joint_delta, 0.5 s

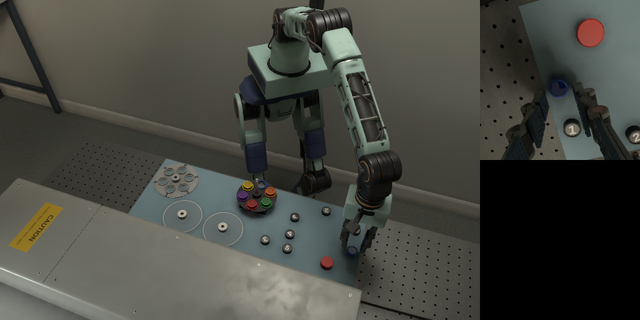R joints 9 59 6 59 -6 62 34, 678 -67 41, 1 0 -100, -61 -79 -1, 35. Torso joints 382. Camera 1124 -484 941, -66 18 -73, 29 96 -2

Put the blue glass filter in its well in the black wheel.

R500513499499500488500479
